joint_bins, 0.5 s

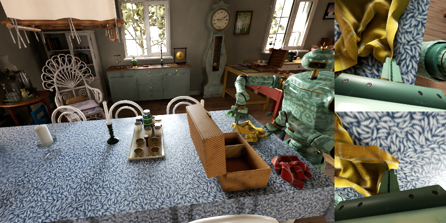R joints 111 23 -102 93 121 -97 41, 551 -88 56, 2 -2 -100, 84 -54 3, 2. L joints 76 44 -74 131 99 -89 19, 401 71 30, 1 -42 -91, -100 -1 -1, 2. Torso joints 181. Base. Camera 1157 922 683, -6 -90 -44, -100 9 -3

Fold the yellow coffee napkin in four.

132 135 122 123 133 136 166 0 128 128 128 128 128 128 128 0 128 128 128 128
